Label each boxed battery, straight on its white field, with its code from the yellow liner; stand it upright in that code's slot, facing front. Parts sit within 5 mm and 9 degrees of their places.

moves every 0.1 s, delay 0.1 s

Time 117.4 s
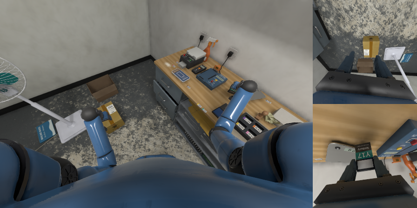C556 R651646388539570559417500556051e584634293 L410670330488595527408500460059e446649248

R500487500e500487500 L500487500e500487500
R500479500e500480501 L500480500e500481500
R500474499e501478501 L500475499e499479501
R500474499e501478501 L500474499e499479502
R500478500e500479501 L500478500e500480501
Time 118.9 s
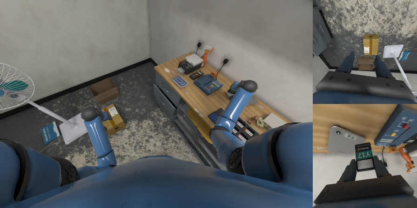C556 R651646388539571559417500556051e584634293 L410670330488595527408500460059e446649248

R500500500 B515483472
B522473458
B527466449
B530463445
L502499500 B529464446
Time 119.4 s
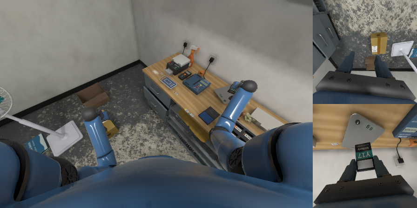C556 R652646388540570559417500556051e585634293 L411671330488595527408500460059e447649248

B524469453
B518478464
B510488479
hold
hold
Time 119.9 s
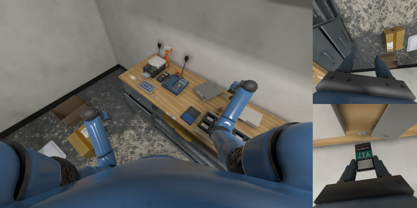C556 R651647387539571559417499555051e583634292 L410670329487595527408499460059e445649247

hold
hold
hold
hold
hold
